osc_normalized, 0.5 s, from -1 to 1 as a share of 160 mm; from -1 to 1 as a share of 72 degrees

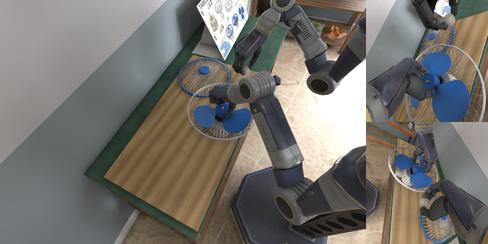R 399 -193 192, 0 0 -100, 51 86 0, 25, tips 15 26 124, 24 65 125, 6 66 125, -10 43 56, -22 41 51. L 415 -19 152, 8 11 -99, -80 59 0, 29, tips 14 -16 124, 14 -75 126, 6 -45 63, -10 -42 56, -22 -42 51. Base. Camera 270 417 757, 34 -44 -83, -87 -48 -10

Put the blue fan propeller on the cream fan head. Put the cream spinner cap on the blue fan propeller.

[0.038, 0.430, 0.086, 0.002, 0.001, 0.282, 0.79, 0.000, 0.000, 0.000, 0.000, 0.000, 0.000, 0.000, 0.000, 0.000, 0.000, 0.000, 0.000, 0.000, 0.000, 0.000, -0.036, 0.063, 0.201, -0.142, 0.066, -0.022, 0.25, 0.003, 0.028, 0.001, 0.005, -0.041, 0.001, 0.000, 0.009, 0.043, 0.001, 0.006, 0.034, 0.002, 0.017, 0.026, 0.000, 0.000, 0.000]
